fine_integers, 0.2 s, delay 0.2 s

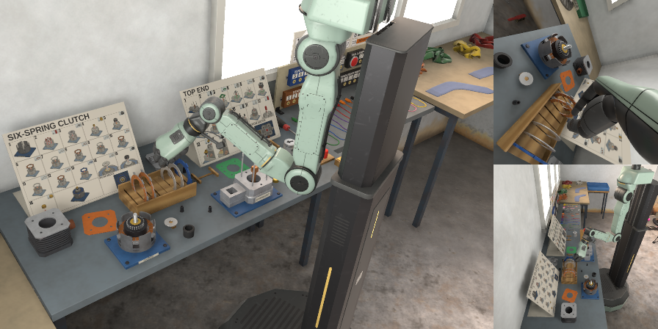R 499 128 180, 46 -27 -85, 34 93 -12, 3, tips 19 41 149, 21 72 150, 8 53 90, -13 48 80. Base. Camera -424 1202 1178, 41 -71 -58, -84 -54 8
49886,12837,18005,4043,25779,-2761,254,1894,4062,14895,2129,7189,15027,802,5261,8954,-1302,4845,7962,0,0,0

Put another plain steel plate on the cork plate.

51269,9466,14864,5252,25661,-1352,304,1906,4093,14891,2088,7130,15034,800,5273,8974,-1310,4866,7899,15,2,2
